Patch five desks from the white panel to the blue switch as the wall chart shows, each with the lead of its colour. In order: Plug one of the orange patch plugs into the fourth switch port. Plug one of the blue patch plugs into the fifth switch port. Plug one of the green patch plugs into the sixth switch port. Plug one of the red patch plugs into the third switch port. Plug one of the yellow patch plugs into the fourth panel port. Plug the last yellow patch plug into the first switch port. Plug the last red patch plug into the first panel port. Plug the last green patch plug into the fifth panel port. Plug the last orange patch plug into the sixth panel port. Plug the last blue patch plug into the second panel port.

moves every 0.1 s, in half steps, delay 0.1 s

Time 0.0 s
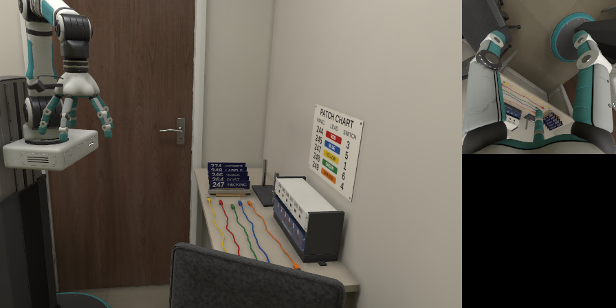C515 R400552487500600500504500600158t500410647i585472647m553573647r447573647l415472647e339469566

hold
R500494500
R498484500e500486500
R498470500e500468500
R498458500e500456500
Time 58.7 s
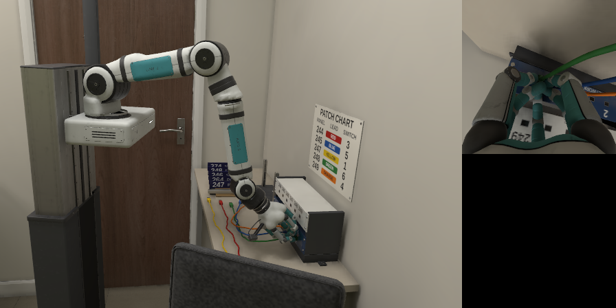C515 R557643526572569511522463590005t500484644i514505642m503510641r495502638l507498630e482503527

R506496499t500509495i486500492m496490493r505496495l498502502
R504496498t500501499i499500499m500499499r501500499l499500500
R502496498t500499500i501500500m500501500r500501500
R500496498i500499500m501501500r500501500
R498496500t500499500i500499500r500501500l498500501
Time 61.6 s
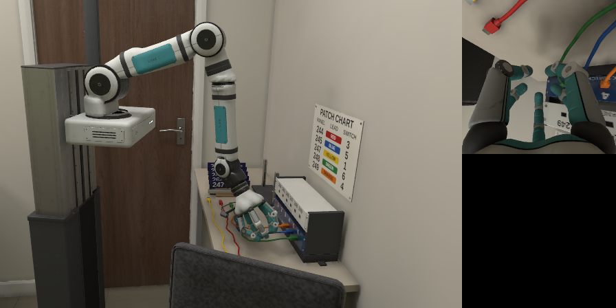C515 R533638518553577466583459537046t500469646i529491647m518525646r482525646l471490646e479489541

hold
hold
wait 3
R498500496
hold
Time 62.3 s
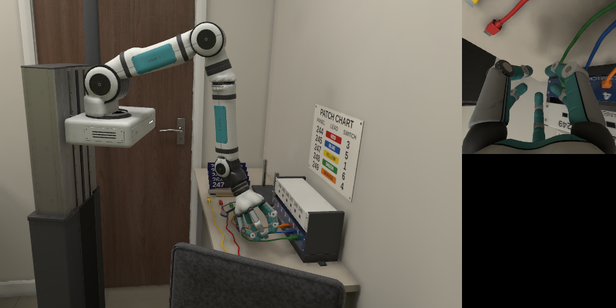C515 R533638518553577465584459536046t500469646i529491647m518525646r482525646l471490646e479489541

R498498498
hold
hold
R490498495504514500500
R481496492506530501500
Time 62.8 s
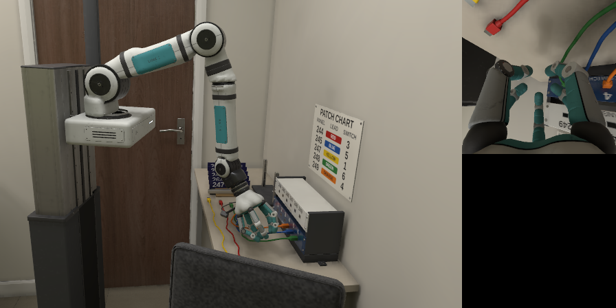C515 R533638517553577465584459536046t500469646i529491647m518525646r482525646l471490646e479489541

R477494492508536501500
R477494492508536503500
R479492490508536501500
R479490490506536501500
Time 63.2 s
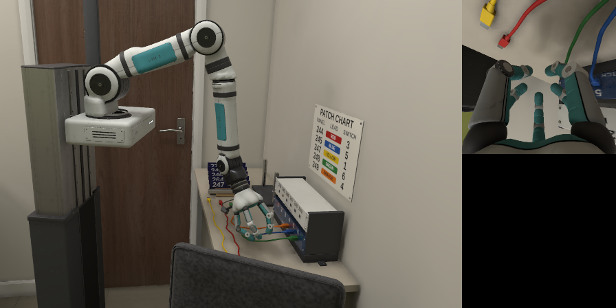C515 R528637516543580458590459513046t500469646i529491647m518525646r482525646l471490646e479488543

R479490490506536501500
R479490490508536501500
R479490490508534499500
R479488488506534499500
